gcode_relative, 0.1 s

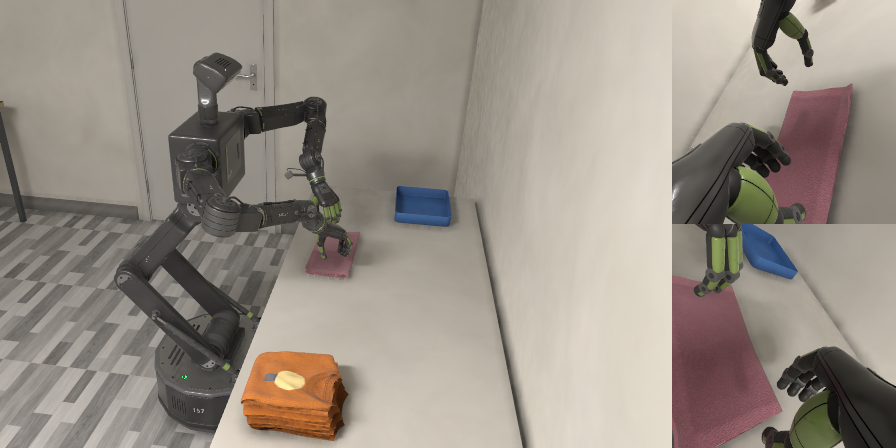R 475 -174 868, 6 5 -100, 77 64 8, 44, tips 15 17 124, 21 76 125, 4 77 125, -13 77 122, -28 79 109. L 410 25 873, 2 -1 -100, -69 73 -2, 44, tips 15 -17 124, 21 -76 125, 4 -77 125, -13 -77 121, -28 -79 109. Base. Camera 671 -1756 1827, -10 88 -47, 99 14 4

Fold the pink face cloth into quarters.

T1 G91 G1 X2.4 Y-1.9 Z-1.2 A0.1 B0.1 C3.7 S44.7
T2 G91 G1 X-1.9 Y-10.7 Z-0.2 A0.4 B0.2 C-4.0 S44.7
